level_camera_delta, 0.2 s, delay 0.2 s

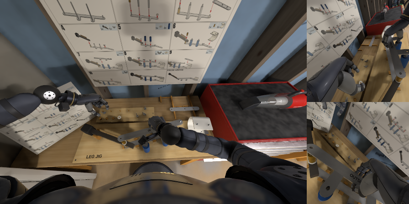R -4 560 220, -9 100 0, -34 -3 94, 29, tips 17 25 124, 21 69 125, 4 69 125, -13 68 122, -28 68 110. L -274 474 289, 21 97 -14, -67 3 -74, 22, tips 15 -21 125, 15 -73 126, 6 -43 74, -10 -40 66, -22 -39 59. Base. Camera 725, 0 80 59, 100 0 0

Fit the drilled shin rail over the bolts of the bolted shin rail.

R501508501499499499485t501520494i499490497m500494498r500497499l500500500 L500500500500500500499t500501500i500500500m500500500r500500500l500500500 B500500500
